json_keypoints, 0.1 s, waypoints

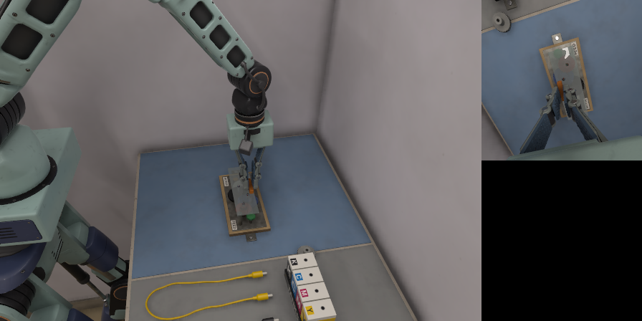R 500 78 900, 1 0 -100, -100 -4 -1, 9. Camera 411 -572 1515, 8 76 -64, 99 -12 -2
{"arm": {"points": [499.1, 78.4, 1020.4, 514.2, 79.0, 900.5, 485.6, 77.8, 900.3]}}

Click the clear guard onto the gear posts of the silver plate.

{"arm": {"points": [499.7, 78.2, 1021.3, 521.9, 79.3, 901.3, 478.1, 77.5, 901.2]}}
